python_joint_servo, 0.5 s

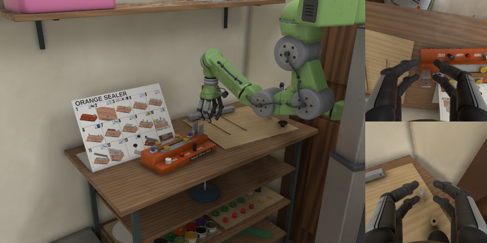R joints -25 -21 59 57 119 60 -52, 636 -90 97, 84 -22 -50, -25 -97 0, 28, tips 18 -22 147, 18 22 147, -18 22 147, -18 -22 147. L joints 25 -26 89 55 108 161 19, 426 357 162, 0 0 -100, -42 91 0, 28, tips 18 22 147, 18 -22 146, -18 -22 147, -18 22 147. Torso joints 716. Base. Camera -868 863 716, 89 -26 -38, -29 -96 -1
right.servo_j([-0.439, -0.359, 1.023, 0.991, 2.076, 1.048, -0.901])
right.gripper.move(0.028)
right.move_thumb(0.018, -0.022, 0.147)
right.move_index(0.018, 0.022, 0.147)
right.move_middle(-0.018, 0.022, 0.147)
right.move_ring(-0.018, -0.022, 0.147)
left.servo_j([0.433, -0.459, 1.555, 0.952, 1.893, 2.809, 0.329])
left.gripper.move(0.028)
left.move_thumb(0.018, 0.022, 0.147)
left.move_index(0.018, -0.022, 0.146)
left.move_middle(-0.018, -0.022, 0.147)
left.move_ring(-0.018, 0.022, 0.147)
torso.move(0.716)
base.move(0.000, 0.000, 0.000)

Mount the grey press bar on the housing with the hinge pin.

right.servo_j([-0.439, -0.300, 0.992, 0.947, 2.071, 1.035, -0.883])
right.move_middle(-0.018, 0.023, 0.147)
right.move_ring(-0.018, -0.023, 0.147)
left.servo_j([0.433, -0.457, 1.553, 0.951, 1.893, 2.808, 0.329])
left.gripper.move(0.029)
left.move_thumb(0.018, 0.023, 0.147)
base.move(0.000, 0.000, -0.001)
